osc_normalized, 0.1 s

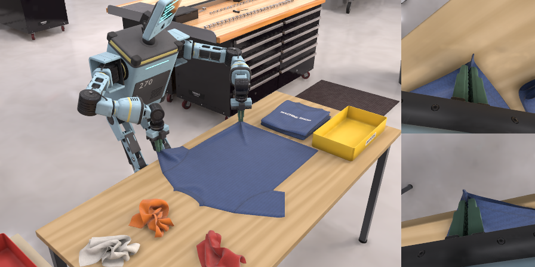R 434 -267 29, -1 0 -100, 0 100 0, 3. L 557 237 32, 1 0 -100, 71 71 1, 3. Base. Camera 1781 -1385 1138, -59 63 -51, 74 68 -2

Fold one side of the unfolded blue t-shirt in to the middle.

[-0.054, -0.003, -0.001, 0.000, 0.000, 0.000, 1.00, -0.058, 0.001, 0.003, 0.000, 0.000, 0.000, 1.00, 0.000, 0.000, 0.000]
